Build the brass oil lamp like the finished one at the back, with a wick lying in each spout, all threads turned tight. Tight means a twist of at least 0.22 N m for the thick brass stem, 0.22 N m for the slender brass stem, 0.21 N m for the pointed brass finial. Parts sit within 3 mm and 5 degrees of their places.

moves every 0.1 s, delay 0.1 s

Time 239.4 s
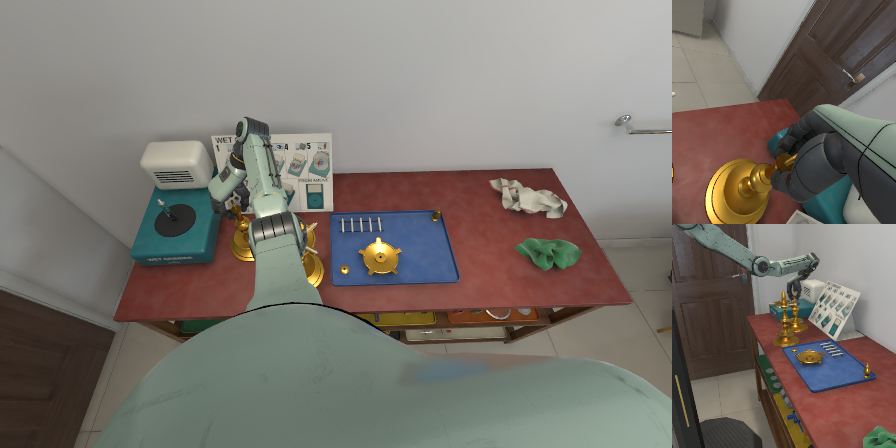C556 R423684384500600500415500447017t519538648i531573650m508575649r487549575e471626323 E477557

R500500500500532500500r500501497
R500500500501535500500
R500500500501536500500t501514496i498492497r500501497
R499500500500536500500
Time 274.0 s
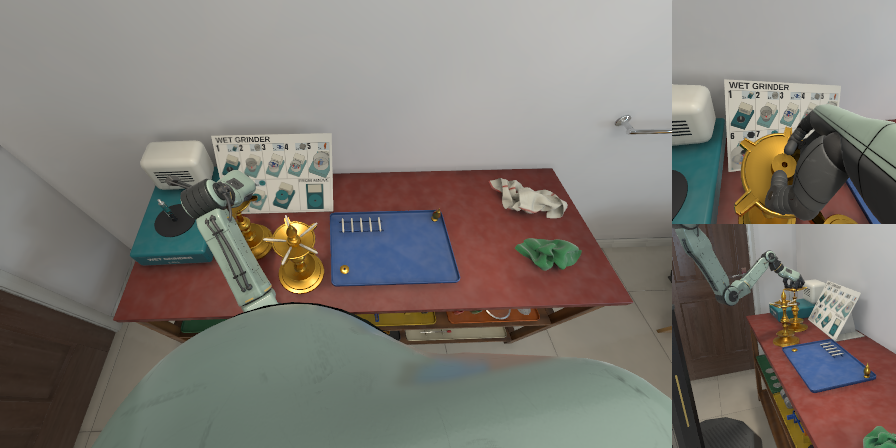C556 R422670384464591519548500587017t524531630i523580631m508554576r487552567e473657279 E477557

R501504500
R501510500
R501512499
R500511500
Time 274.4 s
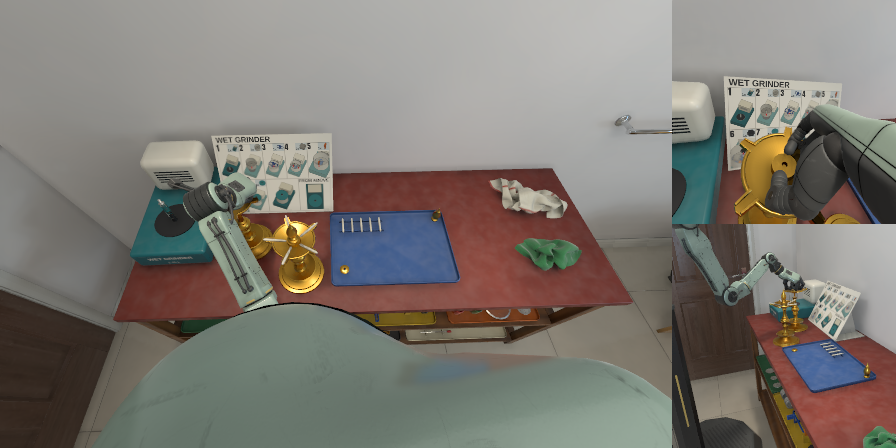C556 R422674384464591519548500587017t524531630i523580631m508554576r487552567e474658278 E477557

R500511500
R500511499
R500508500
R501503500
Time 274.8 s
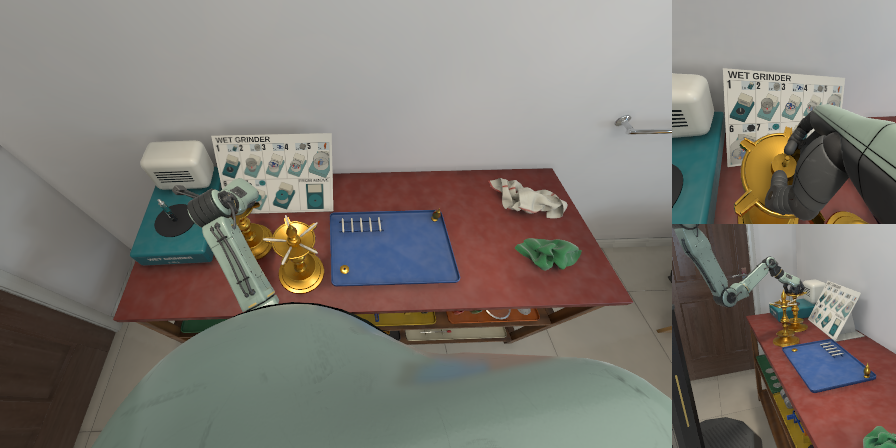C556 R422679384464591519548500588017t524531630i523580631m508554576r487552567e475658277 E477557

R501500500
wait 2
R500499500t501513495i502488495
R500498500t500504498i500496498
Rt500499500i500501500
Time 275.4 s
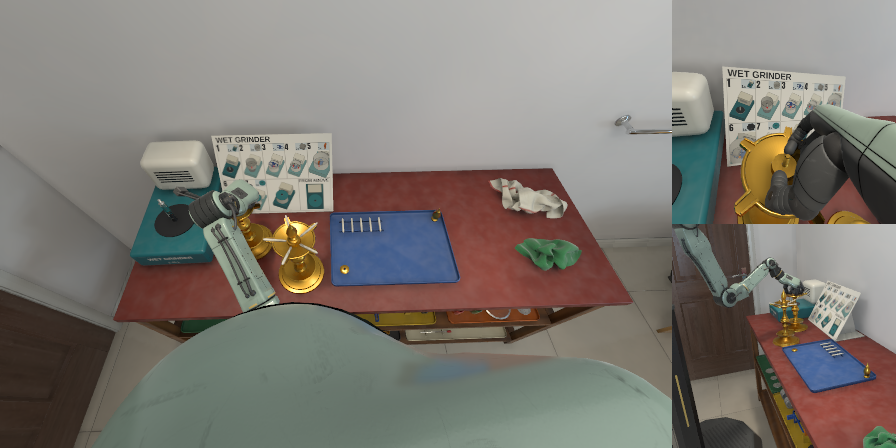C556 R422680384464591520548500587017t524531630i523579631m508554576r487552567e475659277 E477557

R500496500
R501492499t500498500i500502500
R501489499t500498500i500503500m500499502r500499502
R500484500t499495500i499506500m500499507r500498506
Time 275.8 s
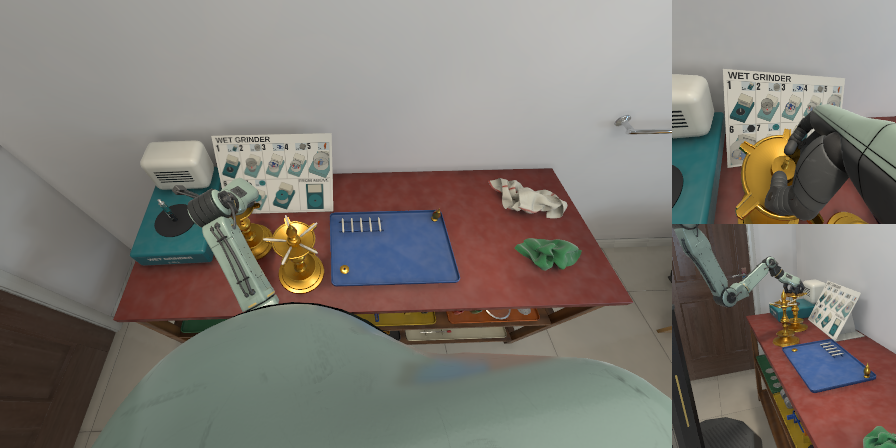C556 R422677384464591520548500588019t524529630i523581631m508554576r487552567e474658277 E477557

R500479500t499493500i499508499
R505472501500496499500t498496499i499506499m500500507r500499506
R512468502501491499500m500500507r500499506
R525469504503488499500r500499506
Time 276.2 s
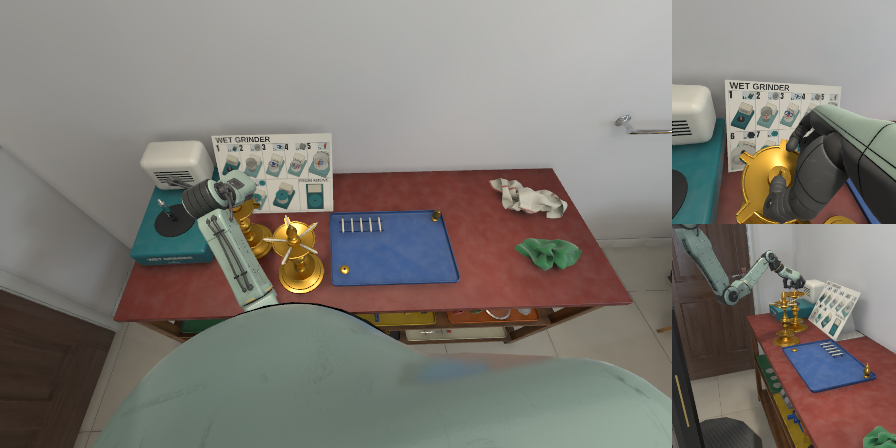C556 R424666385464591519545499590028t522523629i522589630m508553584r487550574e474657281 E477557

R539472507504486498500m499500504r500499505
R548479508505485496500
R551487509507485495500
R551495510508486493500m500500501
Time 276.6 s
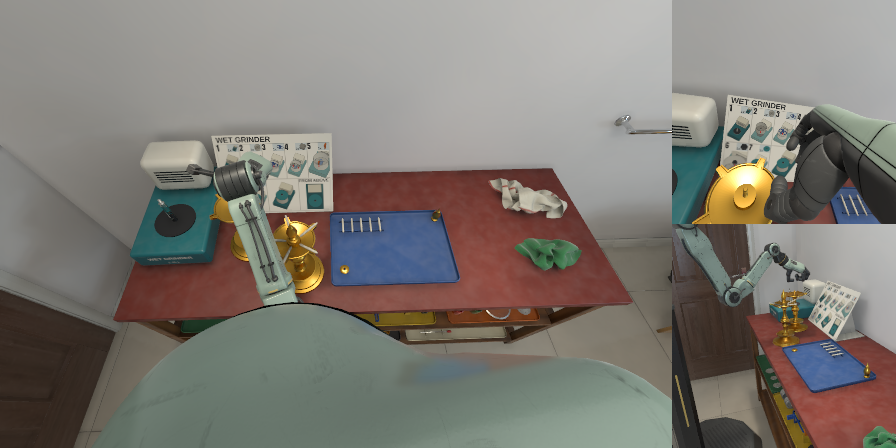C556 R438656387464592517527493596028t522524629i522589630m508552589r487549580e480658282 E477557

R550500511509487492500
R549506511509487491500
R549511509508487490500
R548518506507487490500
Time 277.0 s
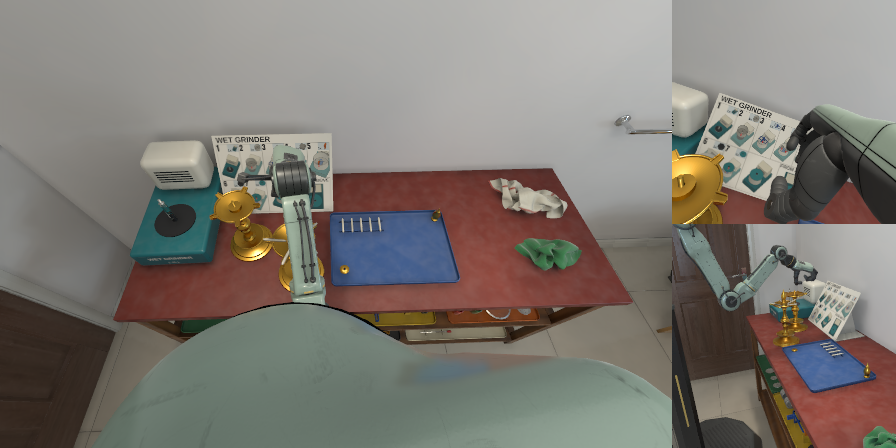C556 R461656392471593522504478597028t522524629i522589630m508552590r487549580e491659280 E477557

R546525502506486491500
R541531495504486492500
R536536489502487493500
R531539483499487495500
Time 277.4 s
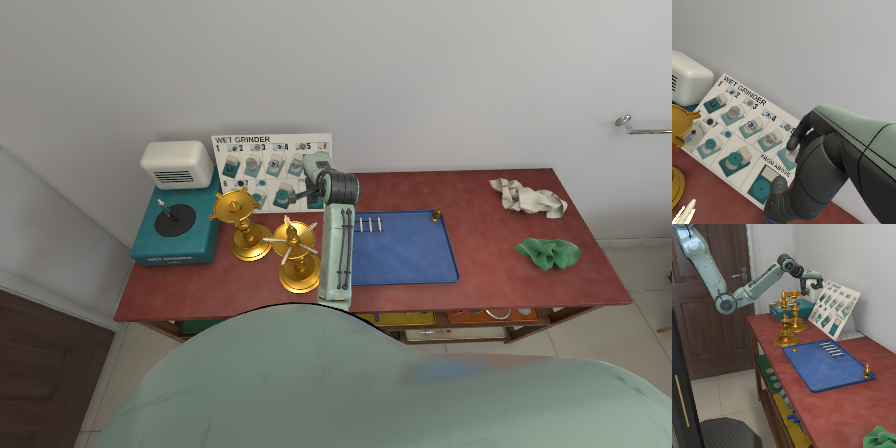C556 R484669392479595525477471593028t522524629i522589630m508552590r487549580e499662274 E477557

R526540478496487497500
R521540474493487498500
R519540473491487500500
R517541472489487502500
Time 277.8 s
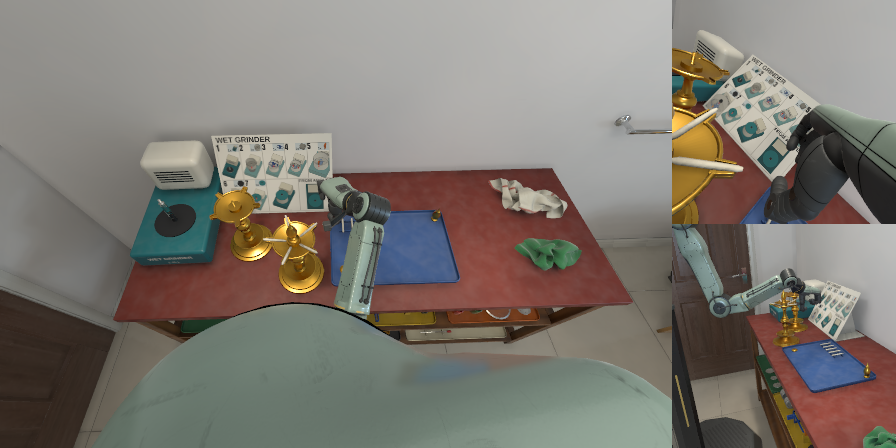C556 R494684383479596516460477589028t522524629i522589630m508552590r487549580e502662270 E477557

R515541472488488503500
R513541472487488503500
R512540473486488504500
R512539474487489504500
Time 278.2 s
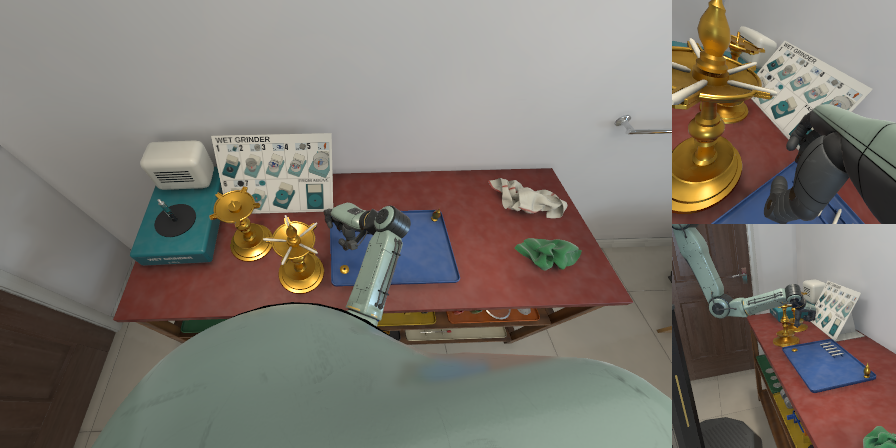C556 R500703370474596495444489582028t522524629i522589630m508552590r487549580e505662271 E477557

R510537477489490504500
R509532482492491503500
R508527486494493501500
R506521491496495500500
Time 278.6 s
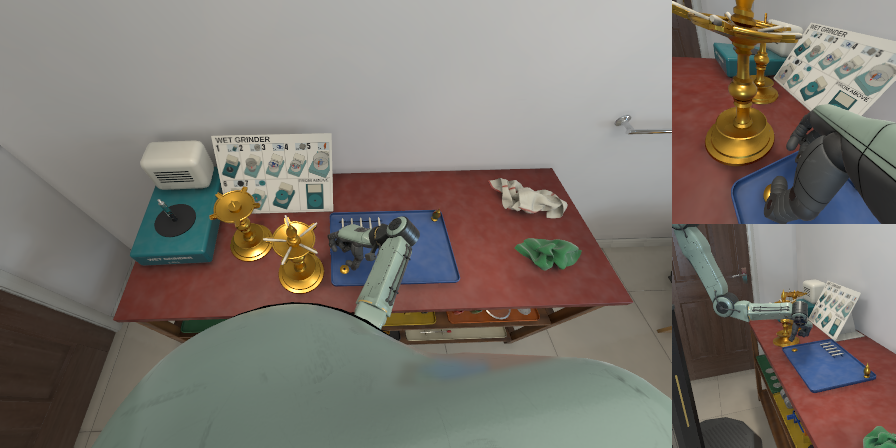C556 R505719359470592475432498573028t522524629i522589630m508552590r487549580e510660276 E477557

R504515495498496500500
R502508498
hold
hold
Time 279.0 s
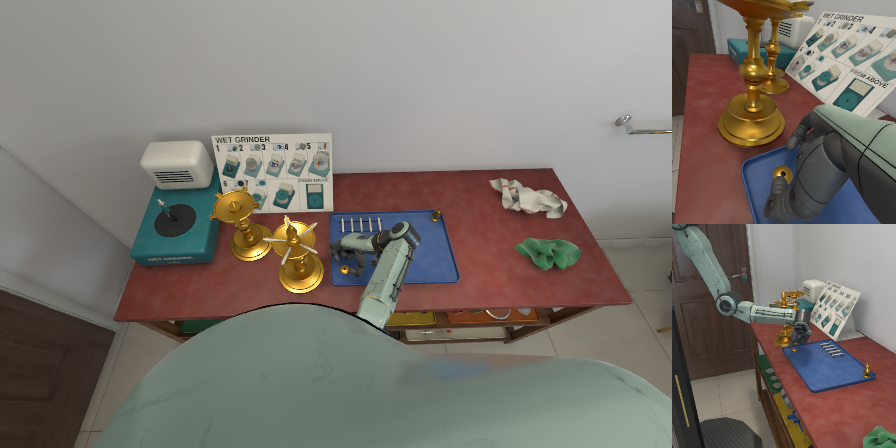C556 R507726355471591469428500569028t522524629i522589630m508552590r487549580e512658280 E477557

hold
R501504500
R501508500500501500500
R501510500
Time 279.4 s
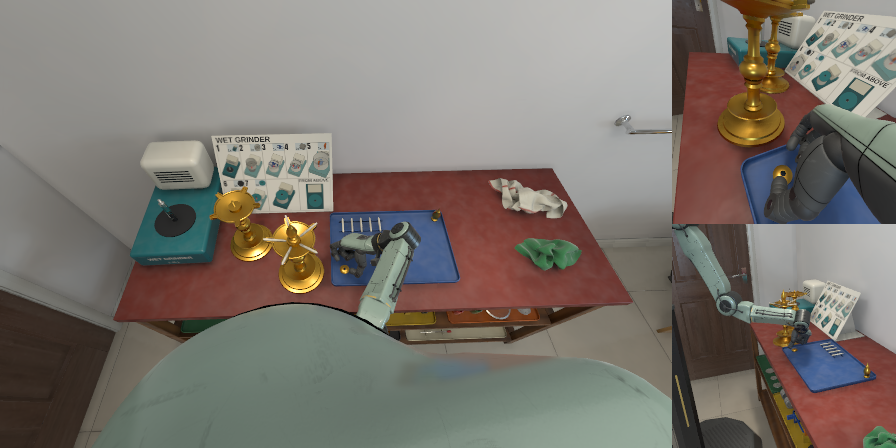C556 R507727356471591470428500569028t522524629i522589630m508552590r487549580e512658280 E477557

R500511500
R500511500500500500500
R500510500
R500507500
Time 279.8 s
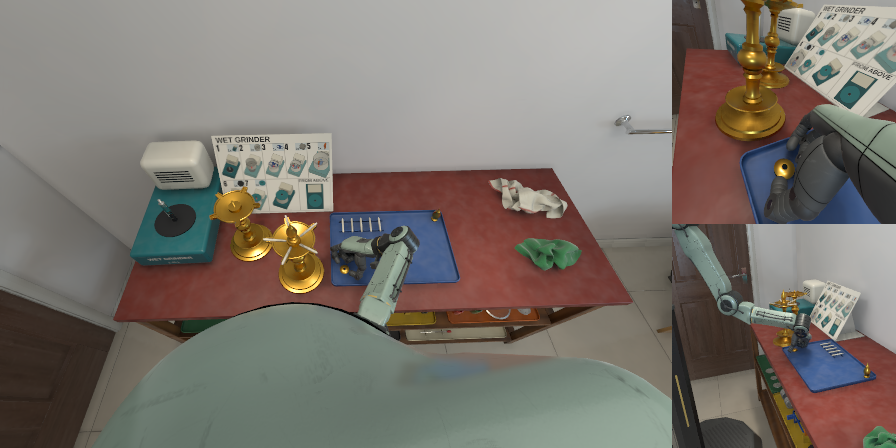C556 R507732356471591470428500570028t522524629i522589630m508552590r487549580e513658281 E477557

R500505500
R500503500
hold
hold
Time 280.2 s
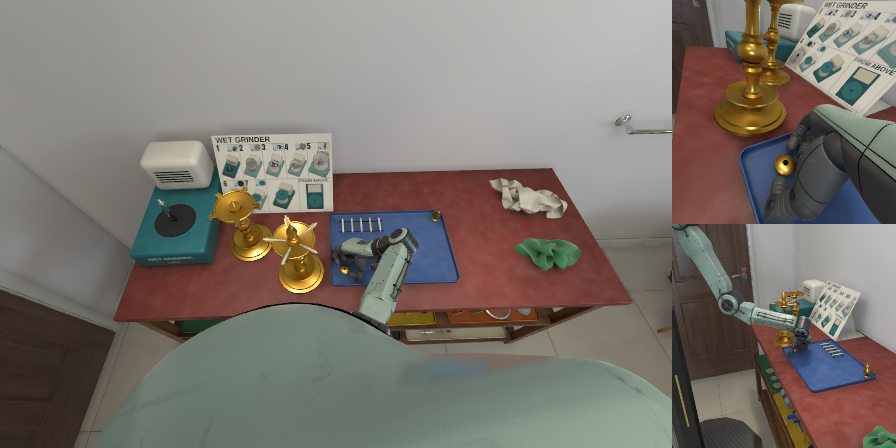C556 R507734356471591470428500570028t522524629i522589630m508552590r487549580e513657282 E477557

Rt500502500i500498500
Rt501505500i501495500
hold
Rt500505500i500495500
Ri500495500
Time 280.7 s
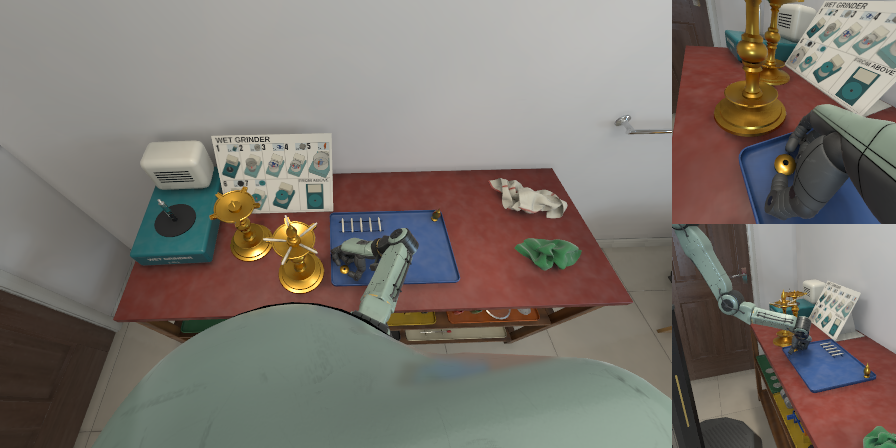C556 R507734356471591470428500570021t523528629i523584630m508552590r487549580e513657282 E477557

Ri501495500
Rt500502500i501495500
Rt500502500i501495500
Rt500503499i500495500
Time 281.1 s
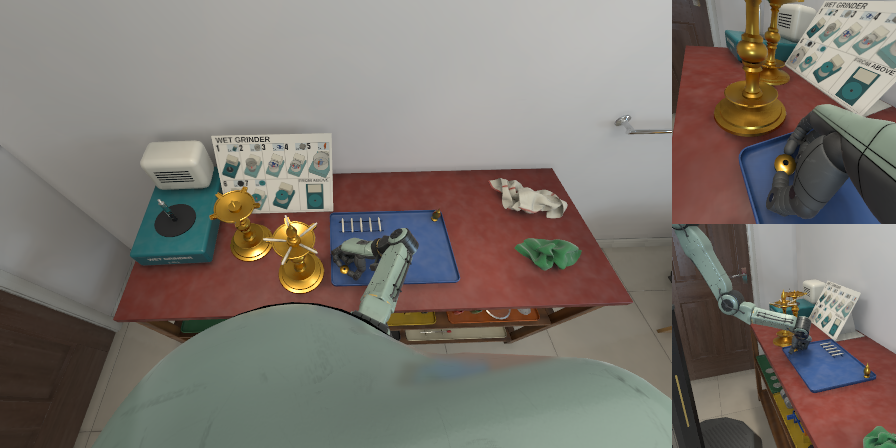C556 R507734356471591470428500570015t522531629i524579630m508552590r487549580e513657282 E477557

Rt500503500i500498500
Rt500501499i500499499m500500499
Rt501503498i501497498m500500497r500500497
Rt501505497i501494497m500500496r500500496
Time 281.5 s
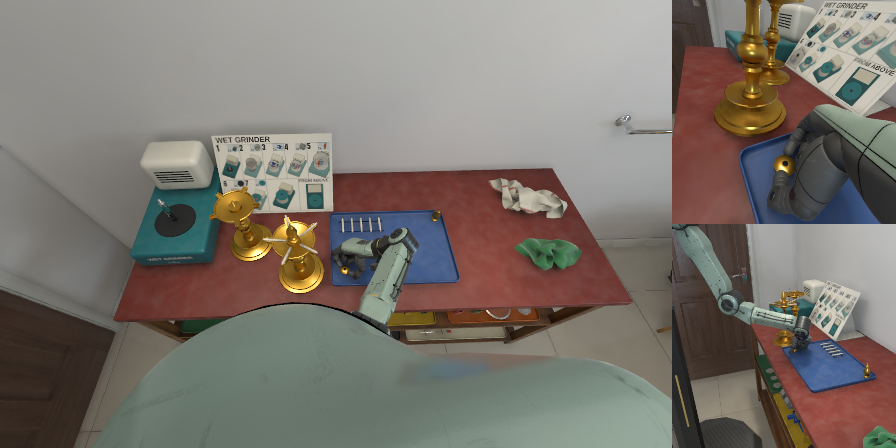C556 R507734356471591470428500570014t522532629i523578631m508552589r487549580e513657282 E477557

R500497500t500505498m500500496
R500494500i501493497m500500496r500500497
R500490500t499505498m500500496r500500497
R500486500m500500496r500500497
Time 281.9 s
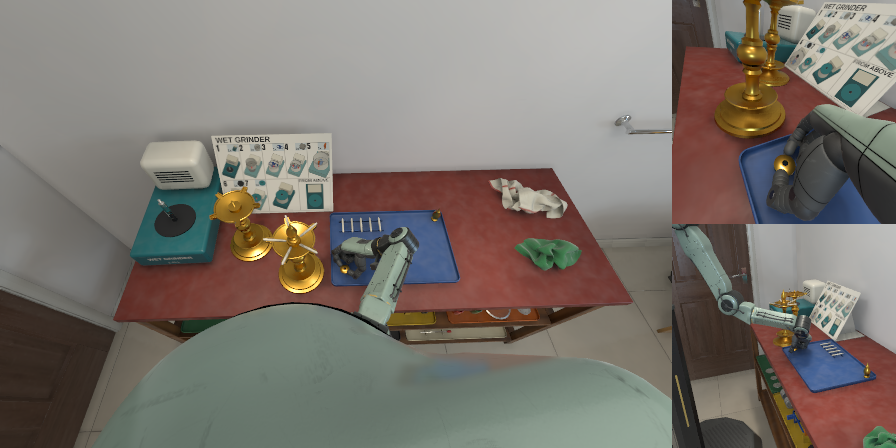C556 R507732356471591470428500570014t523532629i523578631m508552584r487549575e513657281 E477557

R499480501500502500500m500500496r500500497
R499476504500504500500m501500496r500501497
R497471510500507500500
R495466515499510501500m500501497r500501497
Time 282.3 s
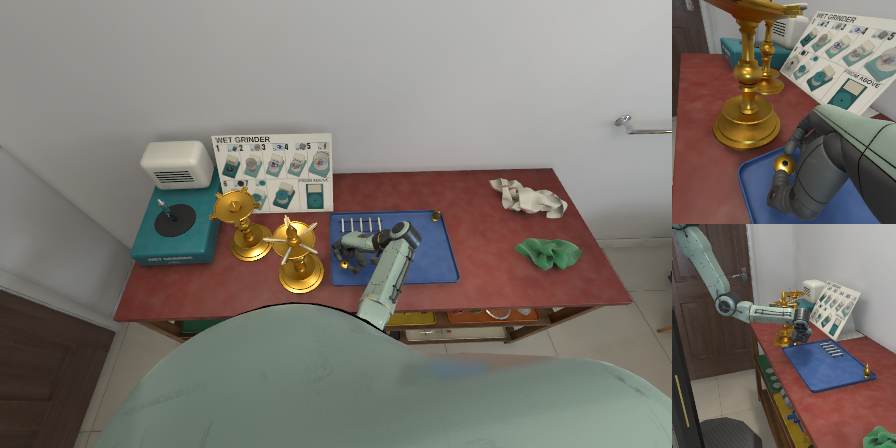C556 R506721358469591472433500574014t523532629i524578631m508553579r487550571e511659278 E477557

R493461522500512501500
R491458528500514500500m500501498r500501497
R489458530500514500500
R487458530500514500500
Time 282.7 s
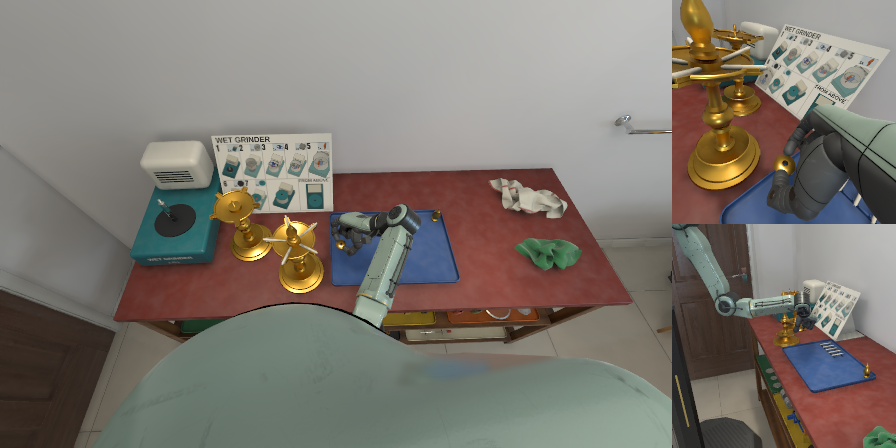C556 R503705368465591477447501585014t523532629i524578631m508554576r487550568e510659278 E477557

R485458530500515500500
R484459530501515501500
R482460529501515501500
R479460527500515500500
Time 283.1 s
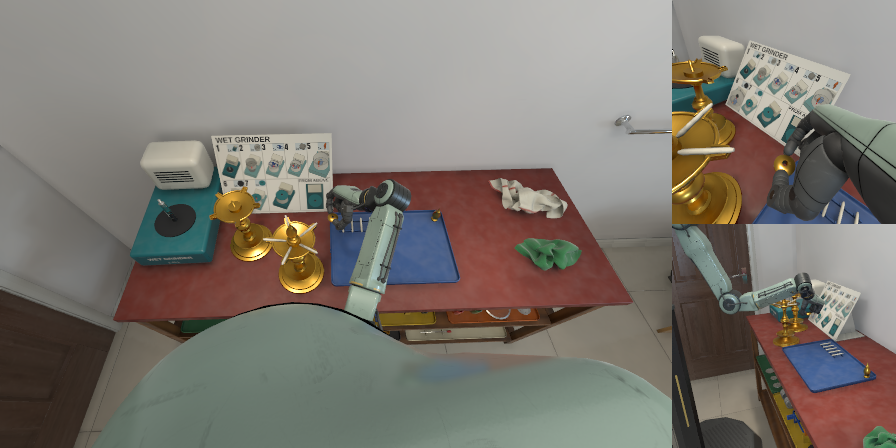C556 R496687382460591486468500595014t523532629i524578631m508554576r487551568e508658282 E477557

R475461524500515500500
R470462521501516500500
R464465515501516500500
R458469508500516501500
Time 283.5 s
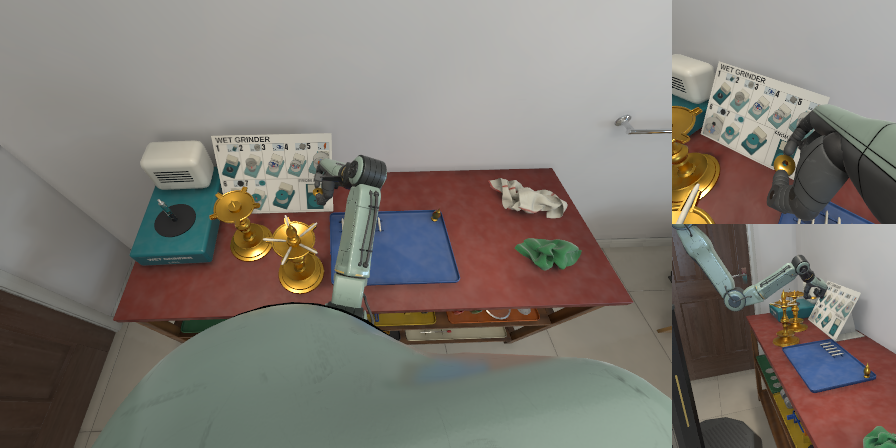C556 R482668393458591498494500600014t523532629i524578631m508554576r487551568e501656288 E477557

R453476500500516501500
R450482493500516500500
R448488488500516500500
R448493486500516500500
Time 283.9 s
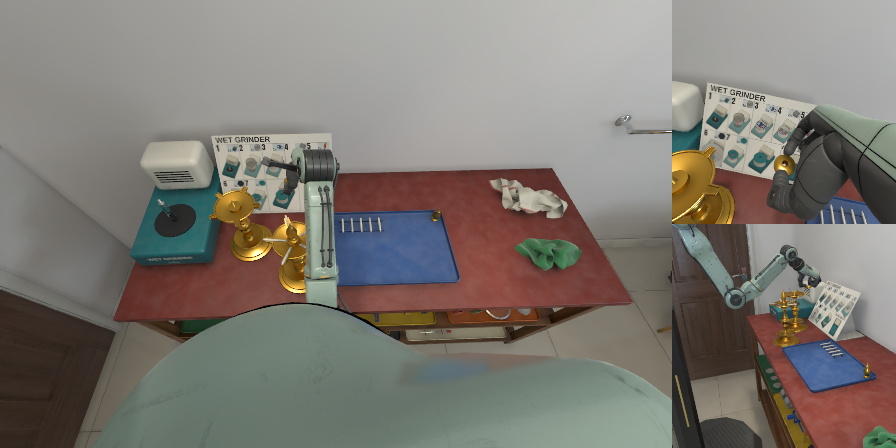C556 R463660392459591507516500599014t523532629i524578631m508554576r487551568e493657287 E477557

R448499485500517500500
R448503486500517501500
R450506488500516501500
R455509491500514500500
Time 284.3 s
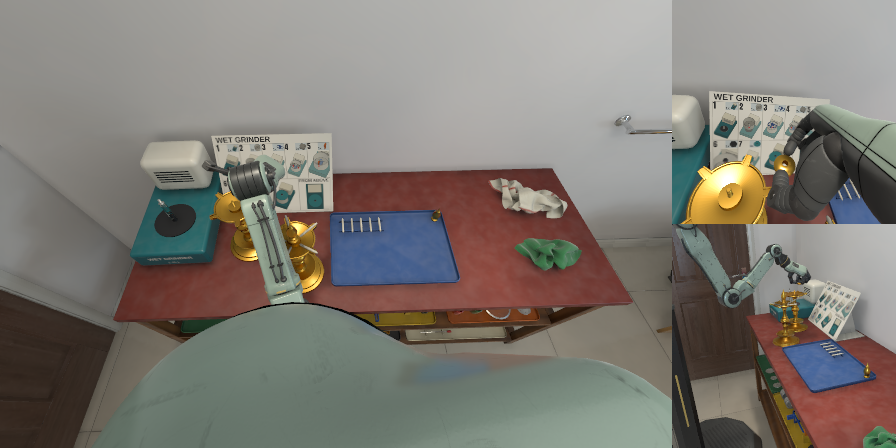C556 R440660386461591517541500591014t523532629i524578631m508554576r487551568e482658282 E477557

R463510494500512500500
R470512496500510500500
R479512498500508500500
R487510500500505500500
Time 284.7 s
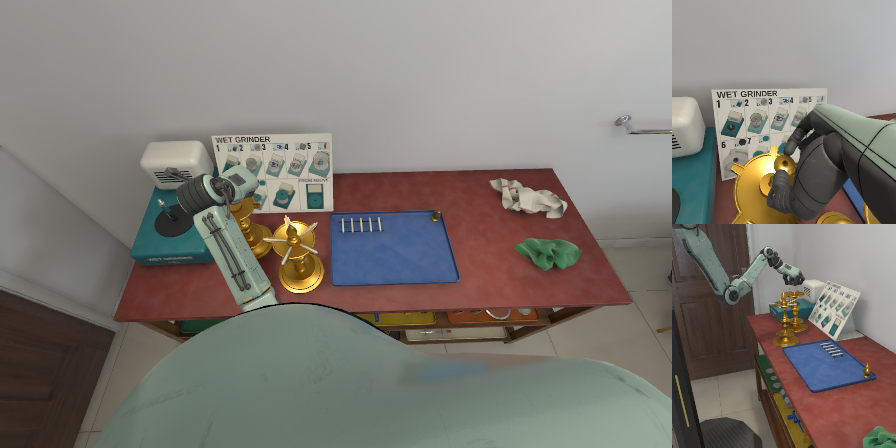C556 R425665384465591524557500582014t523532629i524578631m508554576r487551568e473657280 E477557

R494506501500503501500
R498502500
hold
hold
R501505501
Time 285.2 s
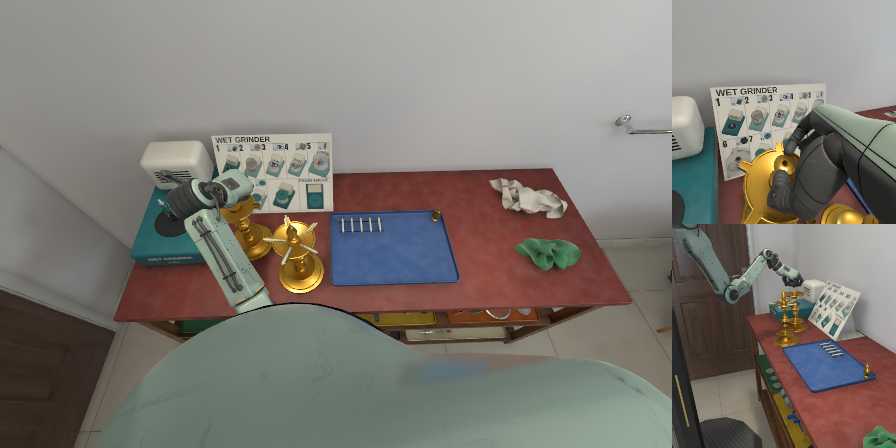C556 R422667384466590526560500580014t523532629i524578631m508554576r487551568e470656280 E477557

R501510501
R501511501
R501508500
R500507500
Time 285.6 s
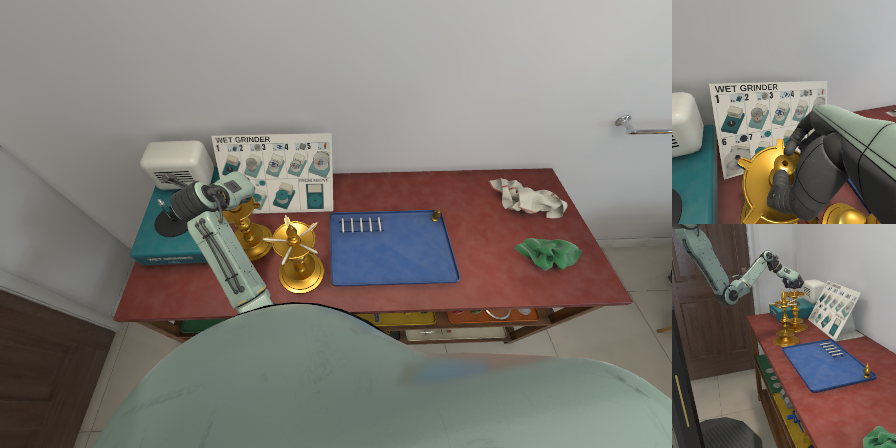C556 R422671384466590525560500580014t523532629i524578631m508554576r487551568e472657279 E477557

R500508500
hold
hold
R500500500
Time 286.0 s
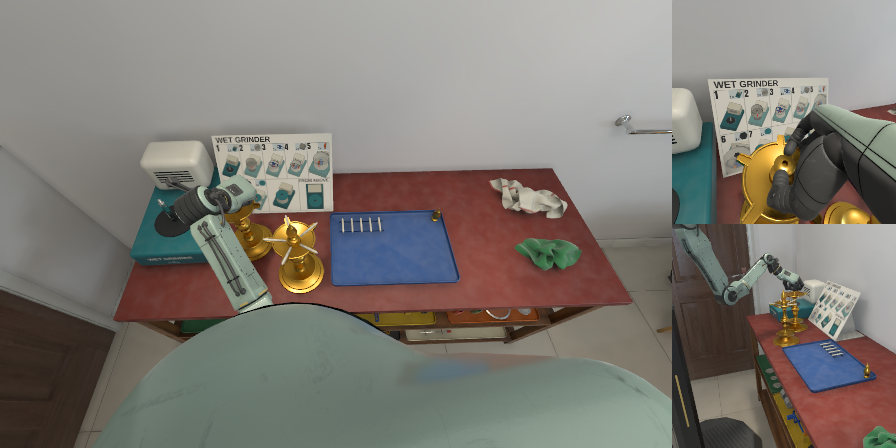C556 R422673384466590525560500580014t523532629i524578631m508554576r487551568e472657278 E477557

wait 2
R500505500
R500512500
R500512500
R500506500
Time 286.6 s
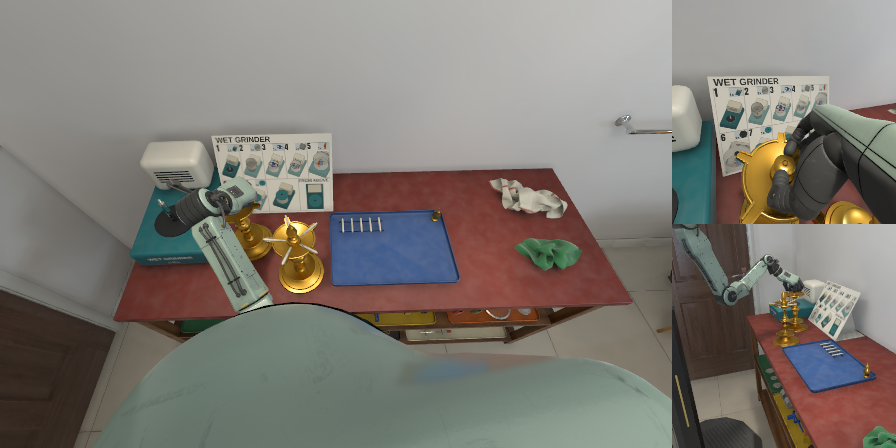C556 R422676385466590525560500580014t523532629i524578631m508554576r487551568e473658278 E477557

R500502500
hold
hold
Rt498505498i501493498r500501500
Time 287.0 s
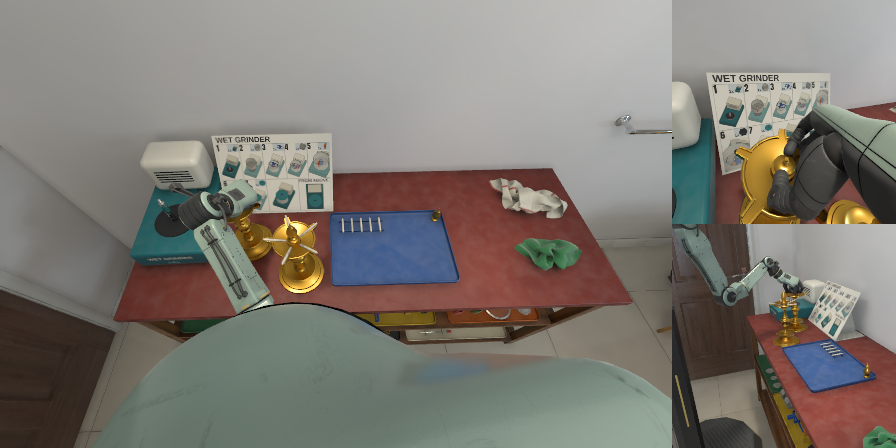C556 R422678385466590525560500580014t523532629i524578631m508554576r487551568e473658277 E477557

R500499500t499502499i500497499
R500498500t501500500i500501500r500499500
R500497500t501499500r500499500
R500493500t501498500
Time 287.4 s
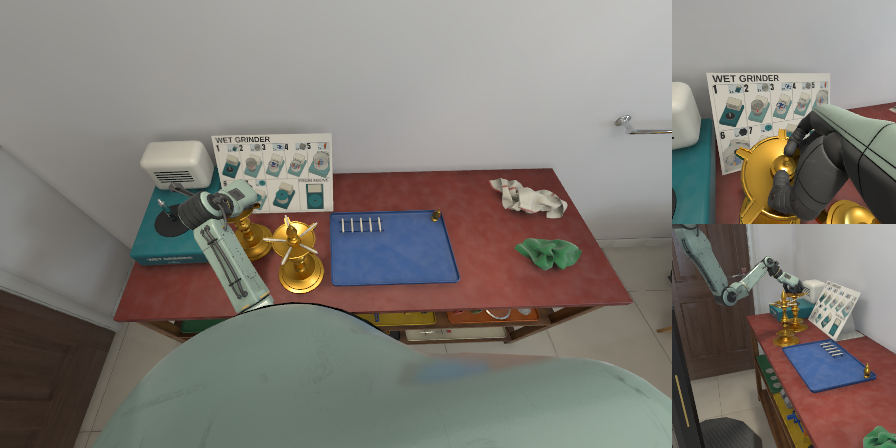C556 R422678385466590525560500580014t522532629i523578631m508554576r487551568e473658277 E477557

R500488499i500503500m500500501r500500501
R500481499t500495500i499506500m500499506r500499506
R500475500t500493500i499509500m500498509r500498509
R500468500m500498509r500498509
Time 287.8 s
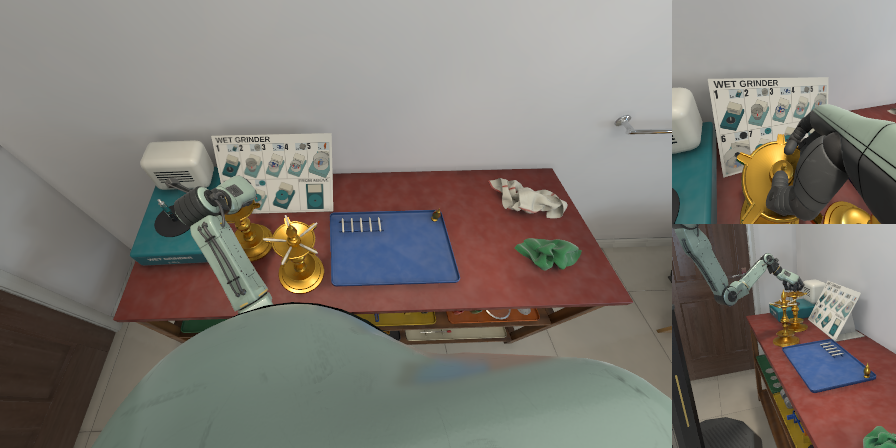C556 R422672384465590526560500580018t523530629i523581631m508553578r487550569e472657278 E477557

R500462500t499497499m499500507r500499506
R500460500m499501505
R500462501r500500502
R500468501
